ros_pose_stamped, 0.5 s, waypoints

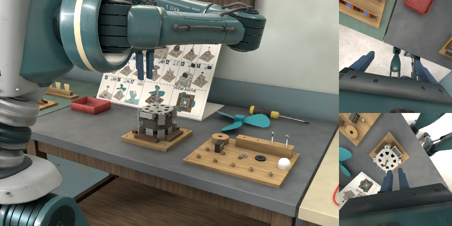R 358 -160 193, 1 -1 -100, -78 62 -1, 16. L 320 200 244, 0 0 -100, 0 -100 0, 110. Base. Camera -601 -594 435, 89 33 -32, 35 -93 1
right_pose: {position: {x: 0.3580, y: -0.1601, z: 0.1932}, orientation: {x: -0.433, y: 0.901, z: -0.007, w: 0.002}}
right_gripper: {position: 0.0164}
left_pose: {position: {x: 0.3197, y: 0.2002, z: 0.2441}, orientation: {x: 1.000, y: 0.000, z: 0.000, w: 0.000}}
left_gripper: {position: 0.1100}
base: {forward: 0.0000, left: 0.0000, turn_left: 0.000}

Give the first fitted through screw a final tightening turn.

right_pose: {position: {x: 0.3751, y: -0.1851, z: 0.2210}, orientation: {x: -0.804, y: 0.595, z: -0.006, w: -0.004}}
left_pose: {position: {x: 0.3198, y: 0.1999, z: 0.2447}, orientation: {x: 1.000, y: 0.000, z: 0.000, w: 0.000}}
